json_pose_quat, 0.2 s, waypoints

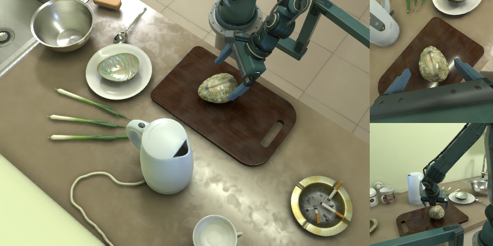R 268 142 101, 42 -32 -85, -61 -79 -1, 110. Camera 793 410 1030, -34 -27 -90, -62 79 0
{"arm": {"position": [0.268, 0.142, 0.101], "rotation": [0.086, 0.910, -0.312, 0.259], "gripper": 0.110}}

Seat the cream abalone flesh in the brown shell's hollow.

{"arm": {"position": [0.273, 0.137, 0.082], "rotation": [0.082, 0.915, -0.296, 0.261]}}
